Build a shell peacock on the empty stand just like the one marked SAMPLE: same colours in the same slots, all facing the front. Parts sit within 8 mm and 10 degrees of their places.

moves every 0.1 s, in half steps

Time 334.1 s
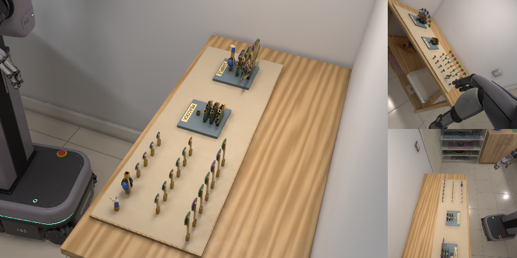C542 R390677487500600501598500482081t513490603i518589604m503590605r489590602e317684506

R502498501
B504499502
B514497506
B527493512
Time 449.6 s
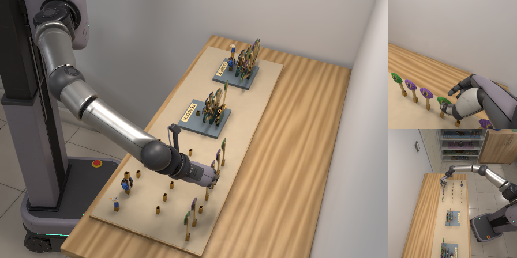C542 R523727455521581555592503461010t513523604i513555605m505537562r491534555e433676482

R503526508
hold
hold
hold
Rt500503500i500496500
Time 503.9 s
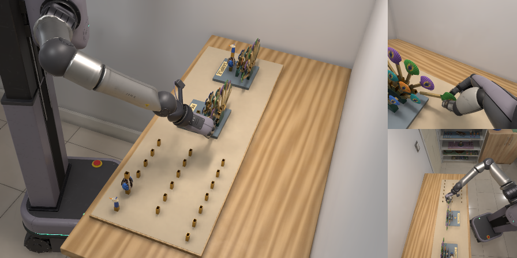C542 R525730506520583552592503460000t512530605i513548606m505538553r491533550e430656484

R505506518
R506506520
R506506520
R507508522
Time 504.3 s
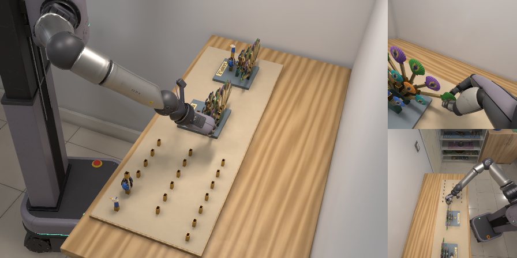C542 R526732509520583552592503460000t512530605i513548606m505538553r491533550e435653487

R506508523
R506508523
R503508519
R503504512
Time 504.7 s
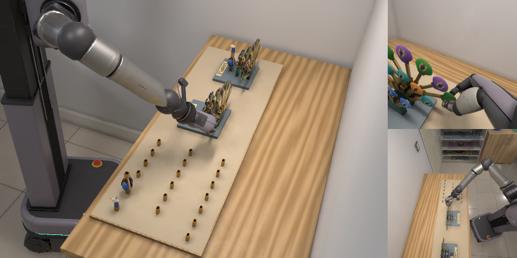C542 R527733512520583552592503460000t512530605i513548606m505538553r491533550e441649491

hold
R499498503
hold
hold
Rt501509497i502490497r500499501
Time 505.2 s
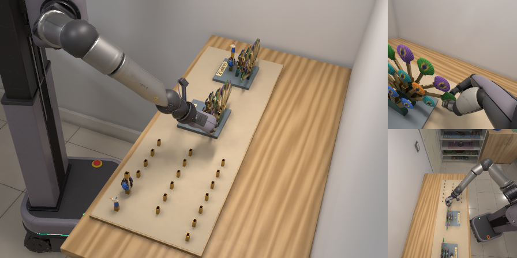C542 R527734513520583552592503460000t512530605i513548606m505538553r491533550e442648492

R501500504t500503499i500497499r500499500
Rt500499500i500501500r500501500
R499498503t500498500i499502500r500501499
Rt501497500i500503500
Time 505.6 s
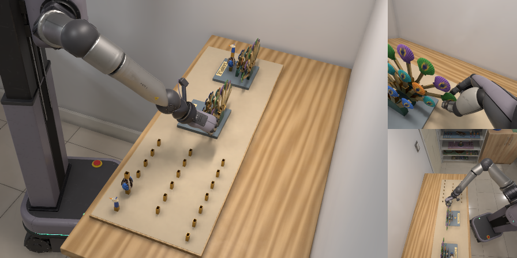C542 R527734513520583552592503460003t512528605i513549606m505538553r491534550e442648492

R497494499t501496500i500504500
R493486490t500493500i499508499m500499504r500500503
R487478477499498498500t500495500m500499503r500500504
R473468463493492497500i500504500m500499506r500500505
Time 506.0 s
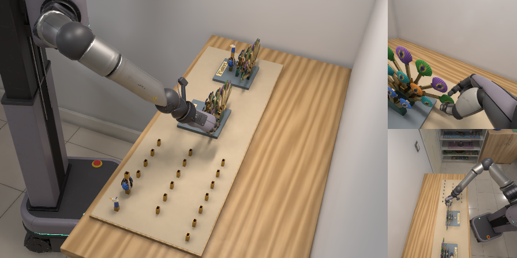C542 R526732511520583552592503460012t512522605i512556605m505537555r491534552e438650489

R462466453489484495500i500501500m500500504
R456470460484476494500
R459478475483470492500m500500502e434540477
R464484483484470494500m500500502e472476502
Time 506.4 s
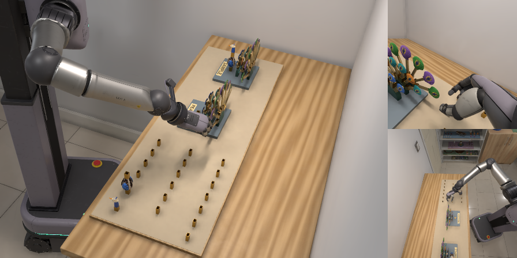C542 R519727503517586547596496472013t512521605i513557605m506537559r491534555e421661481

R469484482484476494500e497436517
R471486478484480494500m500500502e504432521
R472488476484480494500e509434525
R469488475484478494500e513434530
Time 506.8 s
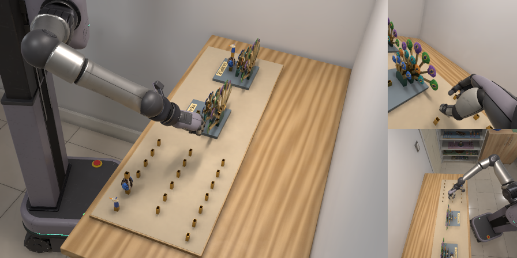C542 R513725499514590541599491487013t512521605i513557605m506536561r491534555e421650484

R468484473483476492500e514438532
R464482471482472491500e511444531
R460480469479468490500e508450530
R456482467476466489500e507456529
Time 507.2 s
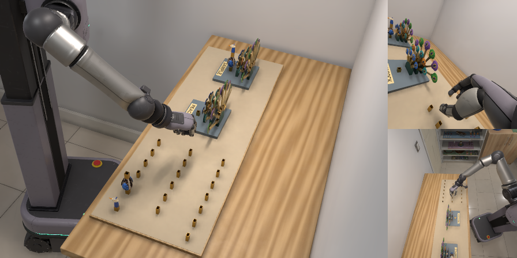C542 R507722494512594533599485506013t512521605i513557605m506536562r491534555e423639490

R453482466476464489500e505462526
R452484467476464489500e504468524
R451484466477464491500e503472522
R451486466477464491500e502478518
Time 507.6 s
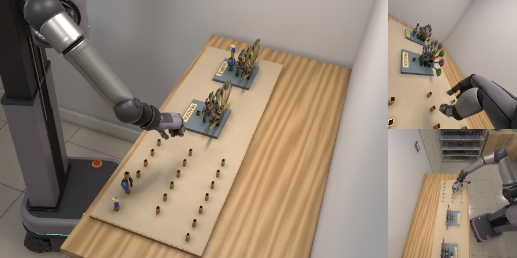C542 R498719487513597521594481530013t512521605i513557605m506536562r491534555e423633494

R451486466477464491500e501480516
R449488467477466491500e502484513
R449490467477466491500e501488512
R451492466477466491500e500492507
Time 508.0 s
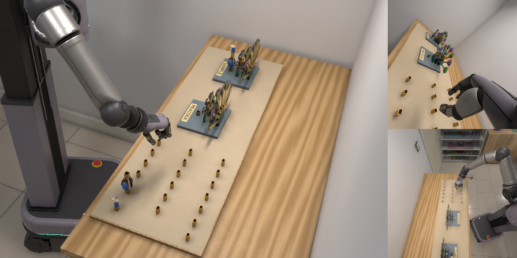C542 R490717481515598512585481549013t512521605i513557605m506536562r491534555e423629497

R451492466476464489500e499494506
R451496466476464489500e499496503
R449498464477464491500
R449502464477466491500e498502497
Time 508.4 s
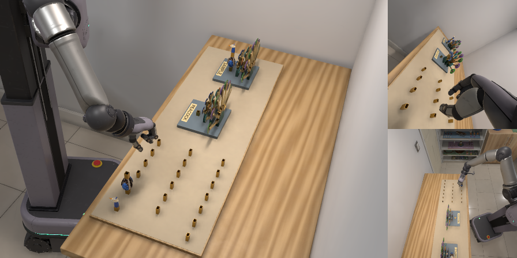C542 R480716473521598500568486572013t512521605i513557605m506536562r491534555e422628498

R449506464477466491500e499506496
R452514465477466491500e504510492
R455522465477464491500e507516488
R463538467480470492500e518524483
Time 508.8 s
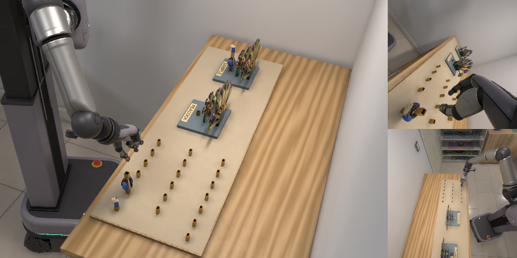C542 R471718465528596491550493586013t512521605i513557605m506536562r491534555e422630496

R475556473484478494500e533534481
R488564482491488497500e533540478
R501558490e523540477
R503542498
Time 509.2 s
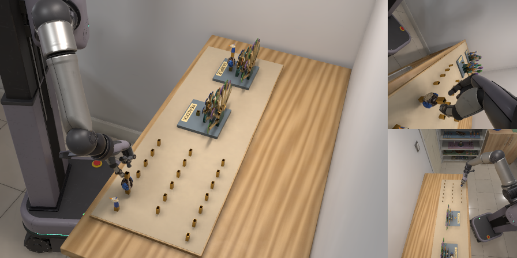C542 R469729461532594488540498591013t512521605i513557605m506536562r491534555e427636493

R503520501
hold
hold
R501498502t500505500i500496500
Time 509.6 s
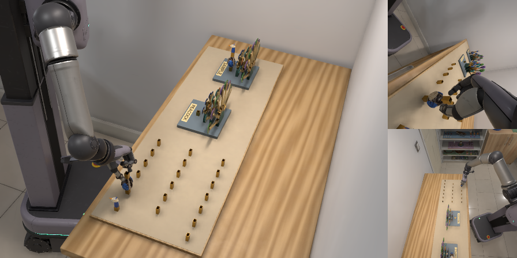C542 R469732461532594487541498591013t512521605i513557605m506536562r491534555e428638492

R503498501t500506500i500495500
R503498501500498500500i500495500
Rt500505500i501494500
Rt500505500i501494500
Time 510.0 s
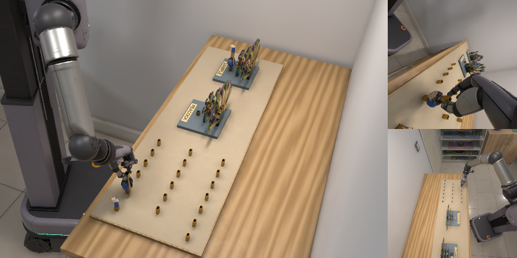C542 R469732461532594488540498592003t513528605i513551606m506536562r491534555e428638491

Rt500505500i501494500
Rt500501499i500497499
R500496500t501505498i501494498
R501484502t501510496i501491496m500500498r500500498
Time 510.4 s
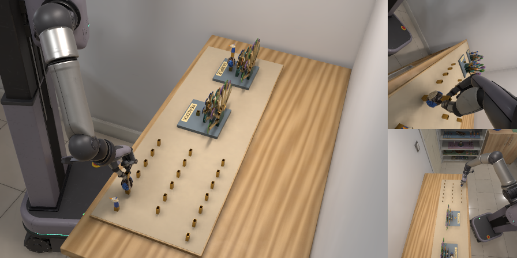C542 R469731460532594488540498592001t513529605i513548606m506536562r491534555e428638491

R502468503t501513496i502489496m500500497
R511460519r500500497
R522464540m500500497
R538474568r500500498
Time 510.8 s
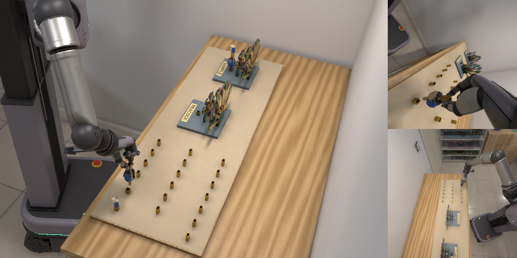C542 R472725465532594488540499592000t512530604i514548605m506537558r491534552e428634495

R553480590m500500497r500500498e517460539
R560484604e520460544
R564488611m500500497r500500498e520464544
R566488613e518470541
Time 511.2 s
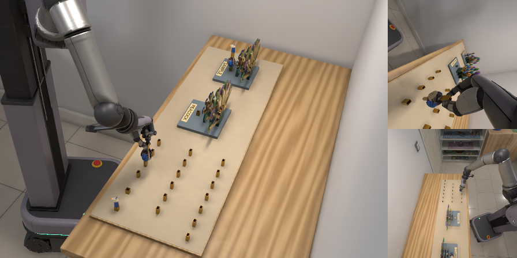C542 R483723483532594487540499592000t512530604i514548605m506537555r491534550e431626502

R566488613m500500498r500501498e518474538
R566490613500502500500e519478535
R566490613e522482533
R564492614m500501499r500501499e524488532
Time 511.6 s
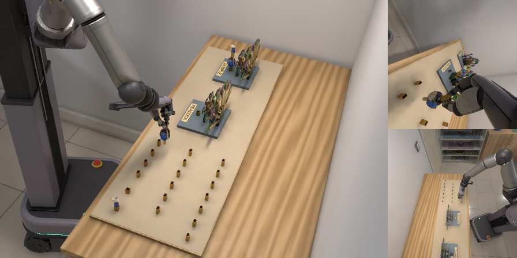C542 R495721503531594487541499591000t512530604i514548605m506537554r491535548e435622509

R564492614e528492532
R564492614e531496532
R564492611e537498533
R564494611e539502534
